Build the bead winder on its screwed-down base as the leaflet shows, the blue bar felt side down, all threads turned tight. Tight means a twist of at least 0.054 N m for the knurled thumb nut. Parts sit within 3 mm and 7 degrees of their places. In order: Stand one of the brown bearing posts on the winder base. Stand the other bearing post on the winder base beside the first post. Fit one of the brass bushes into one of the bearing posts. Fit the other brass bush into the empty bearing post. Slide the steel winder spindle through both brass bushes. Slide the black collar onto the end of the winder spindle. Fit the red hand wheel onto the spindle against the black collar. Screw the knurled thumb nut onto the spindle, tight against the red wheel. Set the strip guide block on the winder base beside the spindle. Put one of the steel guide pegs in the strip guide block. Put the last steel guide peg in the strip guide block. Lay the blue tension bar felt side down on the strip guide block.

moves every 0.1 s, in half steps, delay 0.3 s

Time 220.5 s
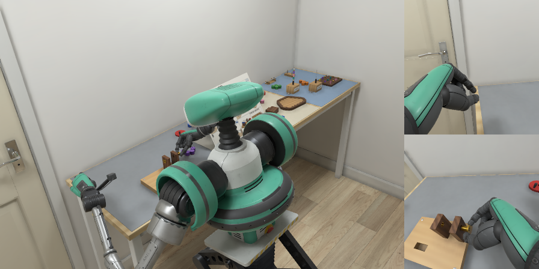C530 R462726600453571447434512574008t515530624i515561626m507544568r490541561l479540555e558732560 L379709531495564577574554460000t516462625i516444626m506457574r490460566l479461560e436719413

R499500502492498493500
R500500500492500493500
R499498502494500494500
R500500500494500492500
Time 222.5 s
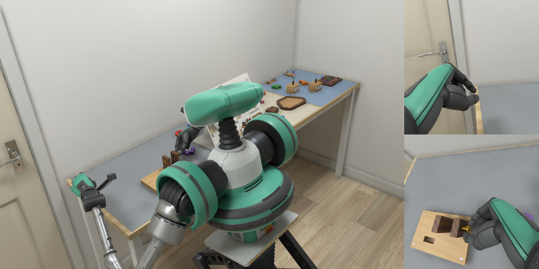C530 R461726601471564429440546566008t515530624i515561626m507544568r490541561l479540555e548724570 L379709531495564577574554460000t516462625i516444626m506457574r490460566l479461560e436719413

hold
R498500499499500497500
hold
R500498500
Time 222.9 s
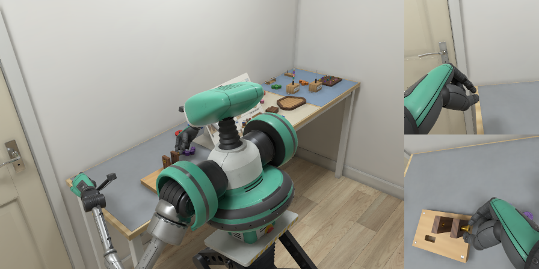C530 R461726601474562426443552564008t515530624i515561626m507544568r490541561l479540555e546723572 L379709531495564577574554460000t516462625i516444626m506457574r490460566l479461560e436719413

hold
hold
R503500503
R506500506
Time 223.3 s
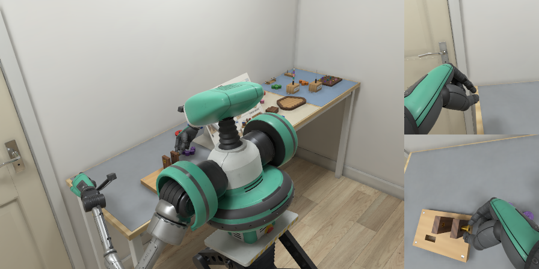C530 R461726601474562425443553563008t515530624i515561626m507544568r490541561l479540555e546723572 L379709531495564577574554460000t516462625i516444626m506457574r490460566l479461560e436719413

R505496504
R502494501
R500496500499498502500
hold
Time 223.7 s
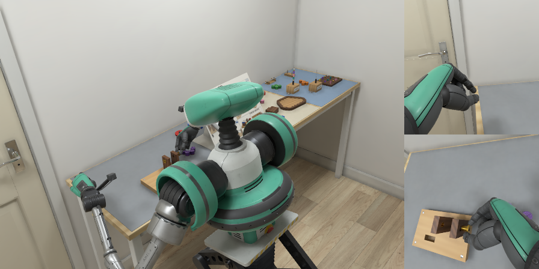C530 R462726601474562426443553563008t515530624i515561626m507544568r490541561l479540555e546722572 L379709531495564577574554460000t516462625i516444626m506457574r490460566l479461560e436719413

R500500500500500500500
hold
hold
R499498496500498500500
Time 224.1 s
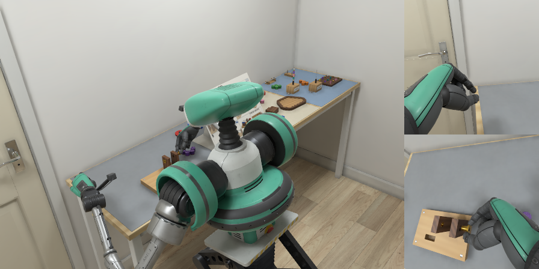C530 R462726601474561425443553563008t515530624i515561626m507544568r490541561l479540555e546722572 L379709531495564577574554460000t516462625i516444626m506457574r490460566l479461560e436719413

R498496493503498499500
R496496494
R497498497
R499500497
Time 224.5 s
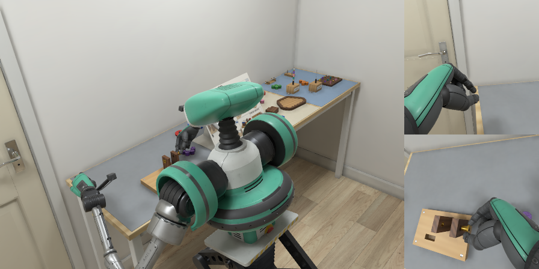C530 R462726601475561425443553563008t515530624i515561626m507544568r490541561l479540555e546722572 L379709531495564577574554460000t516462625i516444626m506457574r490460566l479461560e436719413

R499500497
hold
hold
hold
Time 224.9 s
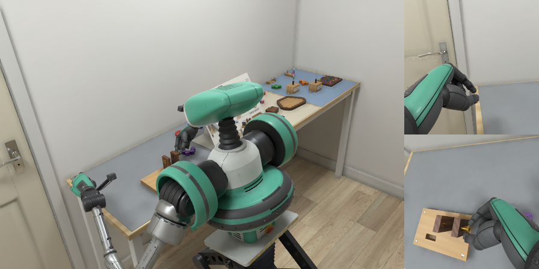C530 R461725600475562426443552563008t515530624i515561626m507544568r490541561l479540555e546722572 L379709531495564577574554460000t516462625i516444626m506457574r490460566l479461560e436719413

R499500497
hold
hold
R500498500
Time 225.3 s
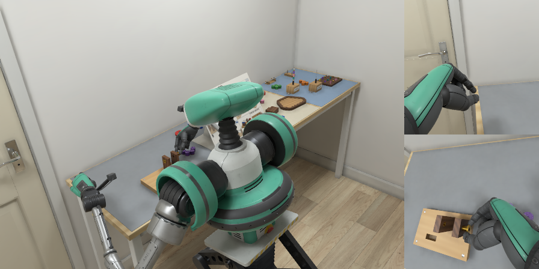C530 R461725600475562426443552563008t515530624i515561626m507544568r490541561l479540555e546722572 L379709531495564577574554460000t516462625i516444626m506457574r490460566l479461560e436719413

hold
hold
hold
R499500497
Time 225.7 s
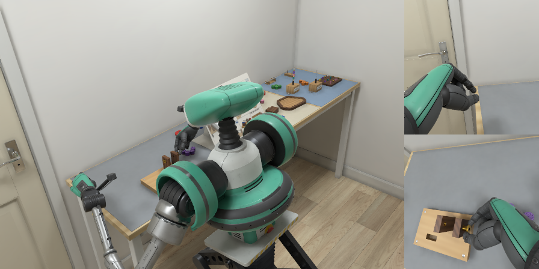C530 R461725600475562426443552563008t515530624i515561626m507544568r490541561l479540555e546722572 L379709531495564577574554460000t516462625i516444626m506457574r490460566l479461560e436719413

hold
R499498497
R499498497
hold
R499500497
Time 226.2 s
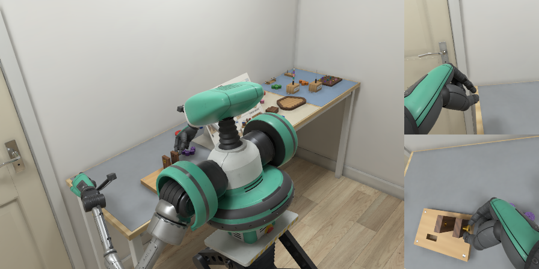C530 R461725600475562426443552563008t515530624i515561626m507544568r490541561l479540555e546722572 L379709531495564577574554460000t516462625i516444626m506457574r490460566l479461560e436719413

R497500497
hold
hold
R498498499
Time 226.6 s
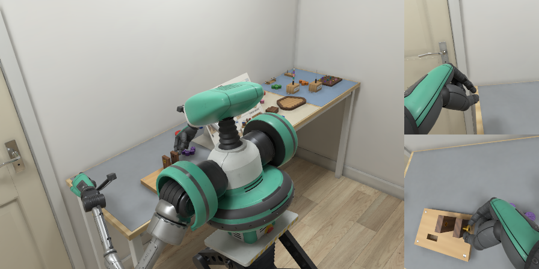C530 R460725599475562426443552563008t515530624i515561626m507544568r490541561l479540555e545722572 L379709531495564577574554460000t516462625i516444626m506457574r490460566l479461560e436719413

hold
hold
R501500498
hold
